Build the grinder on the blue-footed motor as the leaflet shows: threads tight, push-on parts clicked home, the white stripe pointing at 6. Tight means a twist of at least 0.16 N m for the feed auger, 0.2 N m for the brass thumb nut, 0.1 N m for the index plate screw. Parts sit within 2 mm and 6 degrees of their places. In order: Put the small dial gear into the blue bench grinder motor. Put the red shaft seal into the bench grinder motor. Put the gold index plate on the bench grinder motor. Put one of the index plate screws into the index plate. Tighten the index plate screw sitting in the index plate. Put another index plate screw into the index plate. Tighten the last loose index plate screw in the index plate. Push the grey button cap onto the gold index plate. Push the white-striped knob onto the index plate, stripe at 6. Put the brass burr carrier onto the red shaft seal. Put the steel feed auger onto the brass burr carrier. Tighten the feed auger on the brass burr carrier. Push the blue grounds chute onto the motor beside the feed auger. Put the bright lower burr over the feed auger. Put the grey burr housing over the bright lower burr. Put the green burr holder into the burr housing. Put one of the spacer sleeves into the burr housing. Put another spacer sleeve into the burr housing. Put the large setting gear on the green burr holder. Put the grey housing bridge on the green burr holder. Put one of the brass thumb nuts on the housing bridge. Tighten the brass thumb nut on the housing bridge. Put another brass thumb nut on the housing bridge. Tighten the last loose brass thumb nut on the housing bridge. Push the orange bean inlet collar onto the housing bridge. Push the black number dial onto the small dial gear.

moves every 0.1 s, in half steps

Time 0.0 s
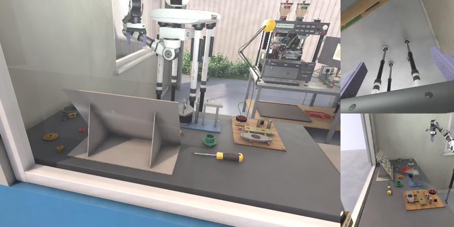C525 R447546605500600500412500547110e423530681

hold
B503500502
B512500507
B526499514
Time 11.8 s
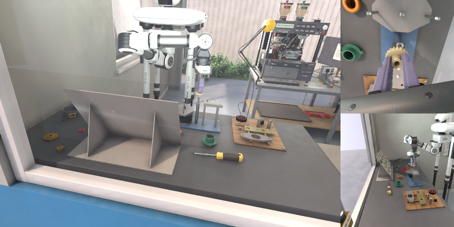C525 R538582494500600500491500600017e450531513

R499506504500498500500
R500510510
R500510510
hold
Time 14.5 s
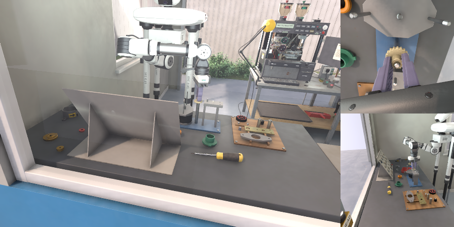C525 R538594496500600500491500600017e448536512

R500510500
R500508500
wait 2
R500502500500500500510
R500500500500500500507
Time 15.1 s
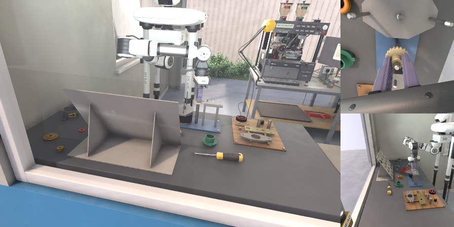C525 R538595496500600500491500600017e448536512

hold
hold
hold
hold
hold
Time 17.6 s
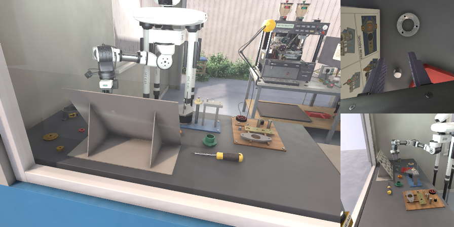C525 R430598474501600500490500600038e405554560

R367530472
R369536474
R386558477
R408578479
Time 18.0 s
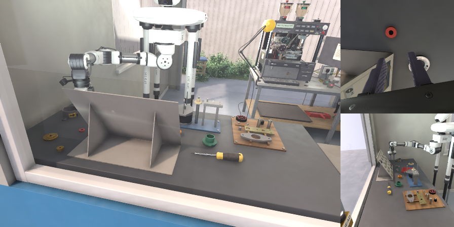C525 R405608470501600500490500600038e405558560

R444582486
R474570491
R493548495
R499530496
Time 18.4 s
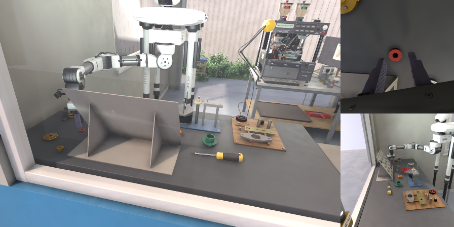C525 R399620469501600500490500600038e405564559

R502512498
hold
hold
hold
R504512497
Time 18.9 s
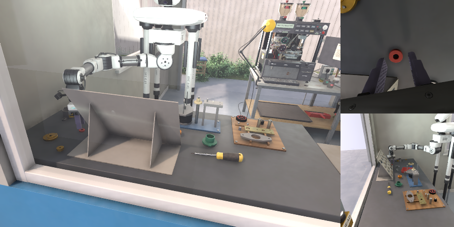C525 R399621468500600500490500600038e405565559

R505522495
R506526497
R502522500
R500516500e500514502
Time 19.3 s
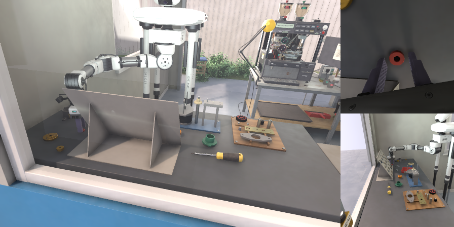C525 R400626468500600500490500600038e405567558

R500510500e500512502
hold
hold
hold
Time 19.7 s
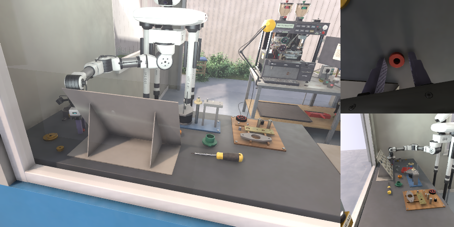C525 R400627468500600500490500600038e405569559

R500500500500500500471
hold
hold
hold
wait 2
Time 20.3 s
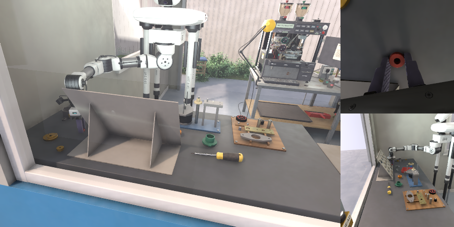C525 R400627468500600500490500600025e405569559

hold
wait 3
R500478500
R500454500
R509430502
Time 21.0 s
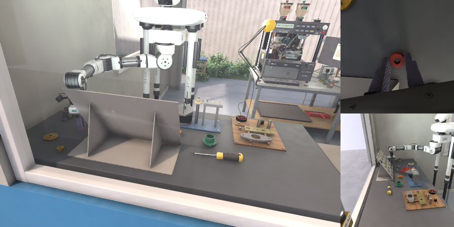C525 R400624468500600500490500600025e405566559

R522424506
R551436513
R583458521
R613476527
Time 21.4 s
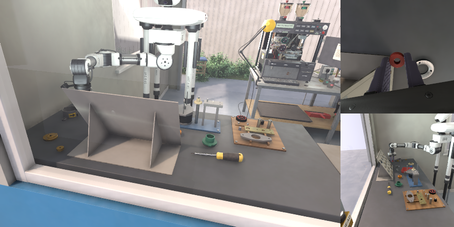C525 R410610470500600499490501600025e404560561

R628482533
R637482533e500498500
R637482535e502498491
R637484535e506492480
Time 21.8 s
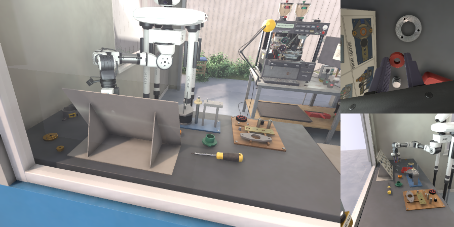C525 R437606477500600499490501600025e404559561

R637484535502498500500e511486470
R639482533e516486456
R639482533e521486447
R639482533
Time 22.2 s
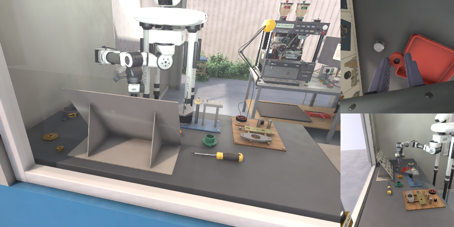C525 R461603483499600500489500599025e407556553

R637482533500500498500
R639484535
R639482535
R639482535
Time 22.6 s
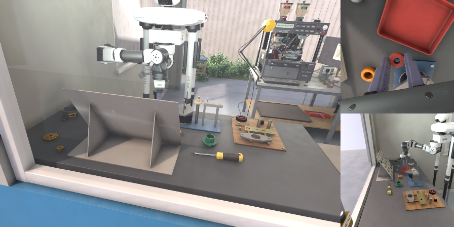C525 R492599491499600500490500599025e416550538

R635482533
R620484530
R601488526
R570498517
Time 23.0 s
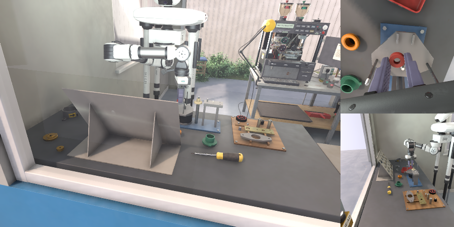C525 R517596498499600500489500599025e430544523

R541508511
R517512503
R504512501
hold
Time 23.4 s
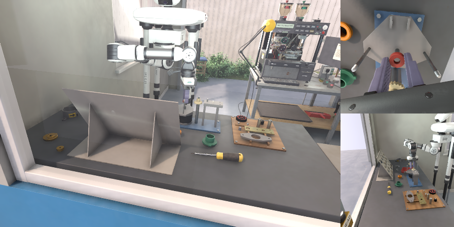C525 R522598499500600500490500599025e434544519

R500502500500498500500
hold
hold
R500502500
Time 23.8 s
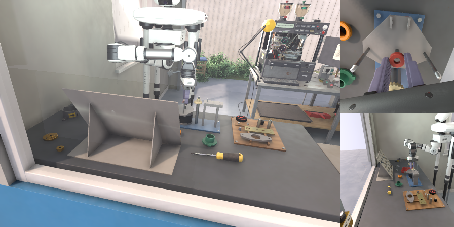C525 R522598499500600500489500599025e434545519

R500506500
R502510500
R502510500
R500512500
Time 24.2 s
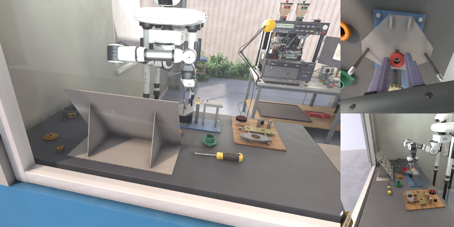C525 R522600499500600500489500599025e434545519

R500512500
R500512500
R500512500
R500512500
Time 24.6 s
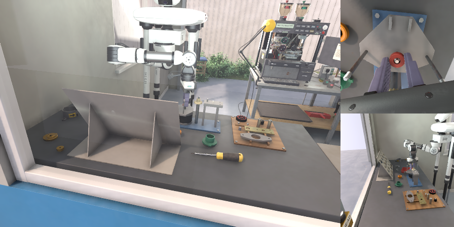C525 R522603499500600500489500599025e434547519

R500512500
R500512500
R500512500
R500510500
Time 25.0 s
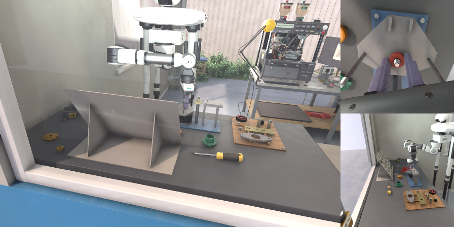C525 R522605499500600500489500599025e434548518

R500510500
R500512500
R500512500
R500510500
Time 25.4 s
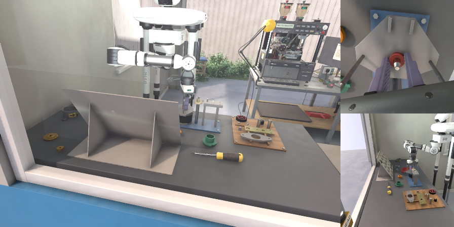C525 R522607499500600500489500599025e434549518

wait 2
R500502500500500500510
R500502500500500500507
hold
R500500500
hold
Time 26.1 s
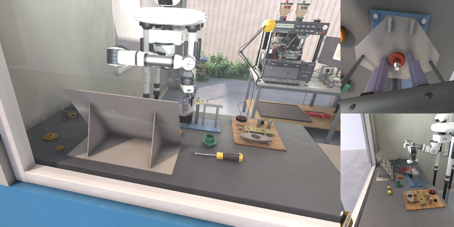C525 R522607499500600500489500599032e434549518

R500500500
hold
hold
R502478500
R504454499e506486499
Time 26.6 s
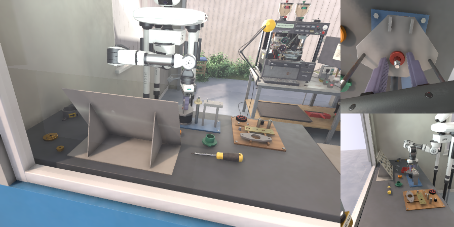C525 R522606499500600500489500599032e434548518

R518426497500502500500
R539414491500504500500
R572424482500508500500
R599448477502510500500
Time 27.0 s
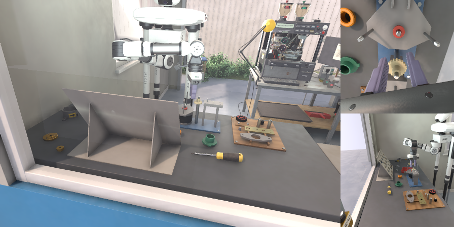C525 R533589496500600500493500600032e441541514

R621478471502512500500
R630498467500514500523
R634508468498514500500
R634510468498514500500
